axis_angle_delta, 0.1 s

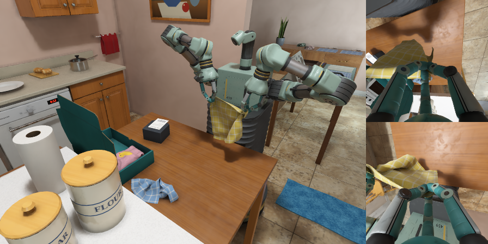R 378 -5 293, 8 30 -95, -50 -81 -30, 0, tips 0 -4 146, 5 3 149, -6 8 149. L 382 175 290, 7 -19 -98, -25 95 -20, 0, tips 0 5 147, 6 -1 144, -6 -10 145. Base. Camera 1215 463 710, -69 -53 -50, -61 80 -1

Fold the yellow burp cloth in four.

right position: 0.0 0.0 0.0; gripper: 5.2; thumb: 0.0 3.0 -2.4; index: -4.0 -2.3 -4.1; middle: 3.7 -2.6 -3.9
left gripper: 3.6; thumb: 0.0 -2.9 -2.2; index: -3.1 1.5 -2.9; middle: 3.0 2.3 -2.9
base: 0.0 0.0 0.0
